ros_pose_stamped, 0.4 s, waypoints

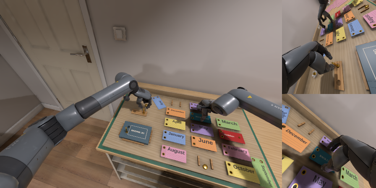R 577 -342 58, 0 0 -100, 97 -23 0, 64, tips 17 7 124, 27 87 125, 6 87 125, -13 40 67. L 605 -3 82, 0 0 -100, -20 98 0, 8, tips 16 -29 123, 25 -63 125, 6 -44 75, -13 -41 67. Base. Camera 133 2 623, 73 2 -68, 3 -100 0
right_pose: {position: {x: 0.5766, y: -0.3424, z: 0.0583}, orientation: {x: -0.785, y: -0.620, z: 0.000, w: 0.002}}
right_gripper: {position: 0.0637}
right_thumb: {thumb_x: 0.0169, thumb_y: 0.0069, thumb_z: 0.1239}
right_index: {index_x: 0.0272, index_y: 0.0870, index_z: 0.1249}
right_middle: {middle_x: 0.0056, middle_y: 0.0872, middle_z: 0.1246}
right_ring: {ring_x: -0.0131, ring_y: 0.0400, ring_z: 0.0669}
left_pose: {position: {x: 0.6048, y: -0.0031, z: 0.0817}, orientation: {x: 0.099, y: -0.995, z: -0.002, w: 0.000}}
left_gripper: {position: 0.0076}
left_thumb: {thumb_x: 0.0163, thumb_y: -0.0294, thumb_z: 0.1234}
left_index: {index_x: 0.0249, index_y: -0.0630, index_z: 0.1250}
left_middle: {middle_x: 0.0056, middle_y: -0.0440, middle_z: 0.0749}
left_ring: {ring_x: -0.0131, ring_y: -0.0405, ring_z: 0.0667}
base: {forward: 0.0000, left: 0.0000, turn_left: 0.000}

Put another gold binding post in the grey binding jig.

right_pose: {position: {x: 0.5767, y: -0.3422, z: 0.0583}, orientation: {x: -0.785, y: -0.620, z: 0.000, w: 0.002}}
right_gripper: {position: 0.0639}
right_thumb: {thumb_x: 0.0171, thumb_y: 0.0070, thumb_z: 0.1239}
right_index: {index_x: 0.0271, index_y: 0.0873, index_z: 0.1248}
right_middle: {middle_x: 0.0056, middle_y: 0.0878, middle_z: 0.1246}
right_ring: {ring_x: -0.0131, ring_y: 0.0400, ring_z: 0.0670}
left_pose: {position: {x: 0.6045, y: -0.0035, z: 0.0636}, orientation: {x: 0.099, y: -0.995, z: -0.002, w: 0.000}}
left_gripper: {position: 0.0078}
left_thumb: {thumb_x: 0.0164, thumb_y: -0.0297, thumb_z: 0.1234}
left_index: {index_x: 0.0245, index_y: -0.0631, index_z: 0.1249}
left_middle: {middle_x: 0.0056, middle_y: -0.0440, middle_z: 0.0742}
left_ring: {ring_x: -0.0133, ring_y: -0.0400, ring_z: 0.0660}
